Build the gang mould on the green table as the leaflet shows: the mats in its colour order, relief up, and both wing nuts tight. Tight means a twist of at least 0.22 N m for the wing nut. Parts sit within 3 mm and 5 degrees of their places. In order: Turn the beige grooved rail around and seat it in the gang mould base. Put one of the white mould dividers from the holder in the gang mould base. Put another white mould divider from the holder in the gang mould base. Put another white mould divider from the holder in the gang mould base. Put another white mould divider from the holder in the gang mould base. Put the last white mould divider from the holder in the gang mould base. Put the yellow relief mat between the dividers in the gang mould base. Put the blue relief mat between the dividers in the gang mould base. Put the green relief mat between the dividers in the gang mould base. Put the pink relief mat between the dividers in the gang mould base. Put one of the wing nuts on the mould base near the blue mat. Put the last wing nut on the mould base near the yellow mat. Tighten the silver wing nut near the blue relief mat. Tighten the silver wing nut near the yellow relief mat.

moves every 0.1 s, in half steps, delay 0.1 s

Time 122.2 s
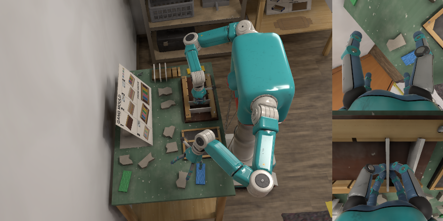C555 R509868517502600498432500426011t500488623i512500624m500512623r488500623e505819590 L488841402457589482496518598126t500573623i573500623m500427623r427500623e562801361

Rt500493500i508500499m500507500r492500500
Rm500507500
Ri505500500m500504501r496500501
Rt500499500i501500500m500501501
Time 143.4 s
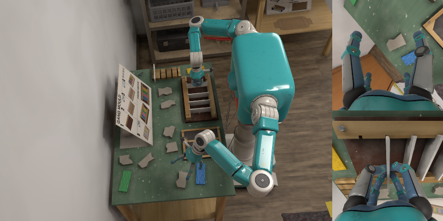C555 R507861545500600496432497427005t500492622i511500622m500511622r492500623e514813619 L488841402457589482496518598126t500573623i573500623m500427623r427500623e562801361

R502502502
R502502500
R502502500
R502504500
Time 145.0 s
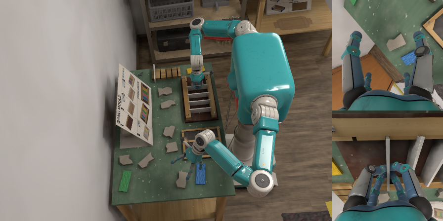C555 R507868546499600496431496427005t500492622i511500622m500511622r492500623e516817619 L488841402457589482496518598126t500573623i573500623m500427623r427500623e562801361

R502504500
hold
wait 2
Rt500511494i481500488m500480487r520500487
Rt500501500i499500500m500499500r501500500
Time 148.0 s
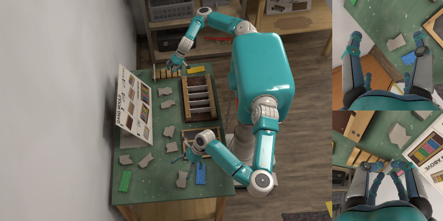C555 R465849570457590496410458515024t500481623i519500624m500518623r481500623e524808633 L488842402457589482496518598126t500573623i573500623m500427623r427500623e562801361

R423518545488548465500
R424518543490548465500
R430518540494544466500
R438516535497538470500
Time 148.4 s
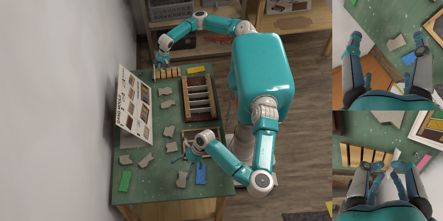C555 R449853579481598498415485550024t500481623i519500624m500518623r481500623e515809621 L488841402457589482496518598126t500573623i573500623m500427623r427500623e562801361

R451518528499532476500
R466526522502522482500
R481530514501514490500
R493532507
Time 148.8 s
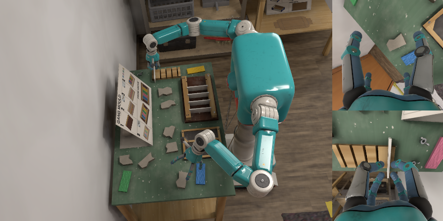C555 R439859585499600499425500566024t500481623i519500624m500518623r481500623e508808610 L488842402457589482496518598126t500573623i573500623m500427623r427500623e562801361

R498522502
R502510502
R502500500502500500500
hold
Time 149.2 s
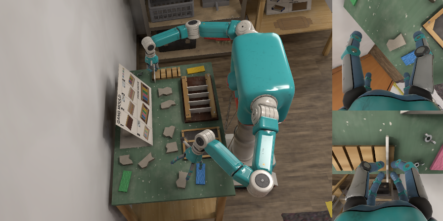C555 R439863585499600500426500568024t500481623i519500624m500518623r481500623e508810609 L488841402457589482496518598126t500573623i573500623m500427623r427500623e562801361

hold
R502514500
R502528502
R502534502
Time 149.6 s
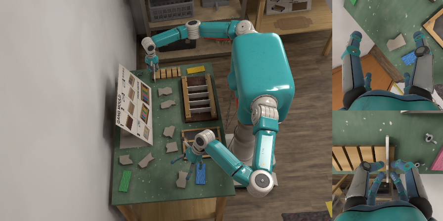C555 R439866585499600500426500568024t500481623i519500624m500518623r481500623e508812608 L488841402457589482496518598126t500573623i573500623m500427623r427500623e562801361

R500526500
R500514500
hold
R502498500
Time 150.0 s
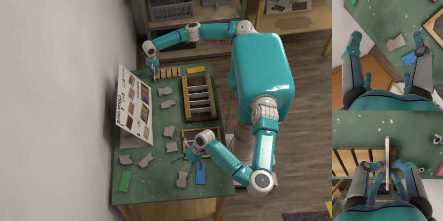C555 R439871586499600500426500568024t500481623i519500624m500518623r481500623e508813607 L488842402457589482496518598126t500573623i573500623m500427623r427500623e562801361

Rt500505500i495500500m500495500r504500501
Rt500506500i494500500m500494500
Rt500506500i494500500m500494500r505500500
Rt500506499i494500499m500494499r507500499
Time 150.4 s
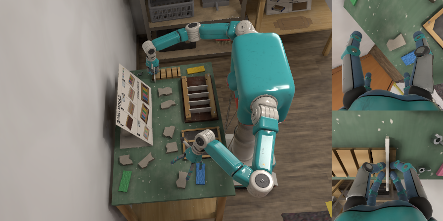C555 R439871585499600500426500568014t500486624i514500624m500514624r484500624e508813607 L488842402457589482496518598126t500573623i573500623m500427623r427500623e562801361

Rt500505499i494500499m500494499r507500499
Rt500501500i497500500
Rt500512493i482500489m500482489r517500490
Rt500523483i467500473m500468473r531500474
Rt500527479i464500467m500465467r534500468
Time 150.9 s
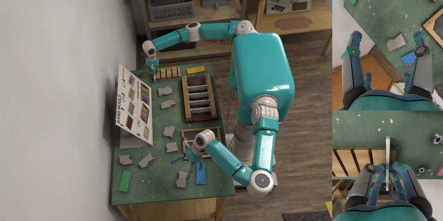C555 R439871586499600500426499568007t500490623i510500623m500510623r490500623e508813607 L488841402457589482496518598126t500573623i573500623m500427623r427500623e562801361

Rt500524482i467500471m500467471r532500472
Rt500525480i465500467m500465467r534500468
Rt500526479i464500465m500464465r535500466
hold
R502494500i464500464m500463464r536500465
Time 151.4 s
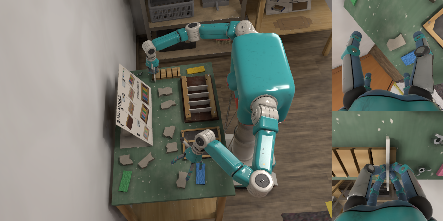C555 R439871586499600500426499568005t500491622i509500622m500509622r490500622e508813607 L488842402457589482496518598126t500573623i573500623m500427623r427500623e562801361

R502474500
R502452500
R502436502
R502430500
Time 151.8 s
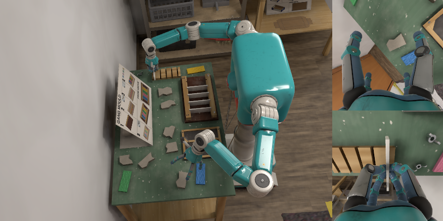C555 R439863586499600500426499568005t500491622i509500622m500509622r490500622e508810609 L488841402457589482496518598126t500573623i573500623m500427623r427500623e562801361

R511434495499492506500e507472527
R525442491499484512500e521480548
R545456487502474520500e538492566
R560470479503464528500
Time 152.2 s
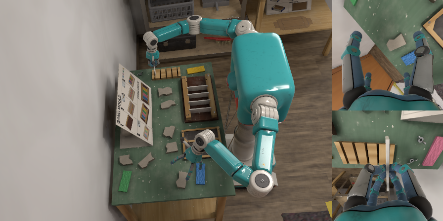C555 R443851584490600500420492559005t500491622i509500622m500509622r490500622e512806618 L488841402457589482496518598126t500573623i573500623m500427623r427500623e562801361

R572476474506456534500
R579474471508452537500
R587474468514448537500
R591476466518446534500
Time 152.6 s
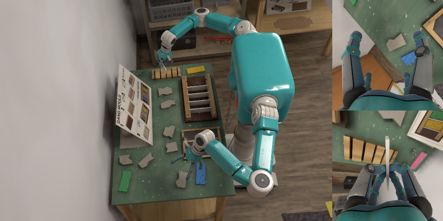C555 R462845577461592500410462521005t500491622i509500622m500509622r490500622e524806633 L488842402457589482496518598126t500573623i573500623m500427623r427500623e562801361

R593484463519444524500
R594492463521444510500
R593502465521444492500
R587510466521444475500m500463463r536500464
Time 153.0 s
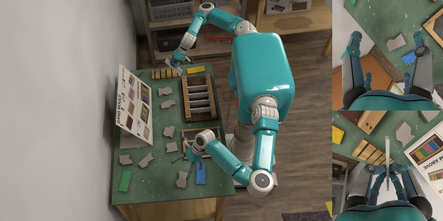C555 R479844570457590496412457483005t500491622i509500622m500509622r490500622e529803638 L488841402457589482496518598126t500573623i573500623m500427623r427500623e562801361

R583516467520446466500
R579520469516446464500
R573520472510450465500
R566518475508456467500
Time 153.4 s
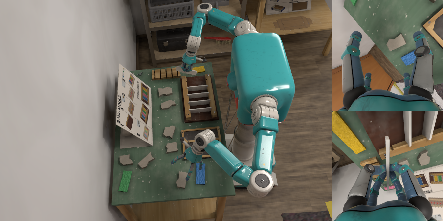C555 R496849563482598495419483444005t500491622i509500622m500509622r490500622e525803635 L488841402457589482496518598126t500573623i573500623m500427623r427500623e562801361

R552516480505464473500e484506486
R537518486502474482500e491506489
R523522491501484488500
R513526494499492494500
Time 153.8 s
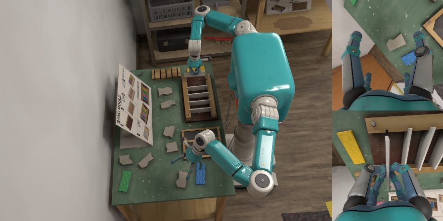C555 R505854560498600496431496428005t500491622i509500622m500509622r490500622e523805632 L488841402457589482496518598126t500573623i573500623m500427623r427500623e562801361

R508528497
R504528498
R502520500500500500500
R500510500
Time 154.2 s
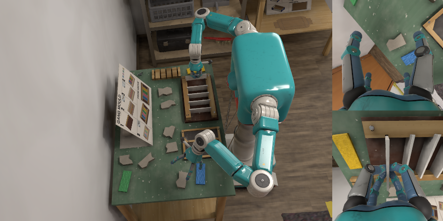C555 R506860559499600496432496427005t500491622i509500622m500509622r490500622e523809632 L488842402457589482496518598126t500573623i573500623m500427623r427500623e562801361

hold
R500500500
hold
hold
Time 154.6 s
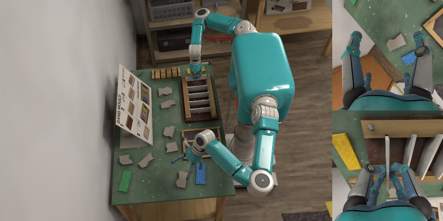C555 R506861559499600496431496427005t500491622i509500622m500509622r490500622e524809632 L488841402457589482496518598126t500573623i573500623m500427623r427500623e562801361

hold
R502498500t500525480m500463462r536500463
R504500500500498504500
R506502499499498506500
R504502500
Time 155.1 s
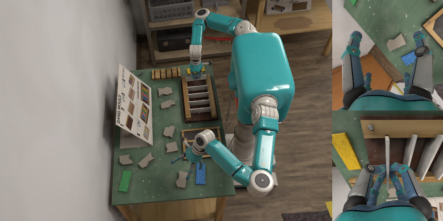C555 R506861559497600495432494427005t500491622i509500622m500509622r490500622e524810632 L488842402457589482496518598126t500573623i573500623m500427623r427500623e562801361

R502502500500500502500
R502504500i463500464
R502504500r537500462
R502506500
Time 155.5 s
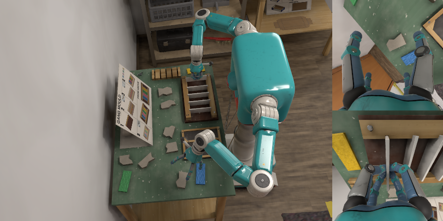C555 R506862559496600496432494427005t500491622i509500622m500509622r490500622e524811632 L488842402457589482496518598126t500573623i573500623m500427623r427500623e562801361

R502506500
R502506500
R500506500
R500508500
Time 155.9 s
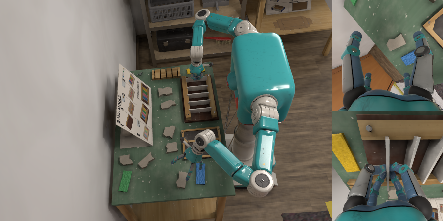C555 R506864559496600496432494427005t500491622i509500622m500509622r490500622e524812632 L488841402457589482496518598126t500573623i573500623m500427623r427500623e562801361

R502508500
R502506500
R502506500
R502506500
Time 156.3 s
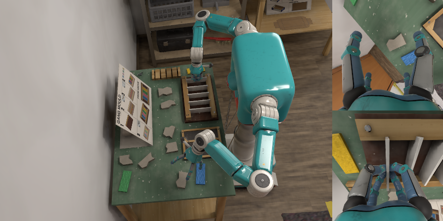C555 R506867559496600496432494427005t500491622i509500622m500509622r490500622e525813632 L488841402457589482496518598126t500573623i573500623m500427623r427500623e562801361

R502508500
R500508500
R500506500
hold
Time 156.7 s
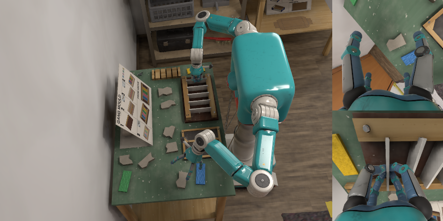C555 R506869559496600496432494427005t500491622i509500622m500509622r490500622e525814632 L488841402457589482496518598126t500573623i573500623m500427623r427500623e562801361

hold
hold
Rt500516490i474500481m500473480r526500480
Rt500503499i495500498m500495498r505500498
Rt500499500i501500500m500501500r499500500
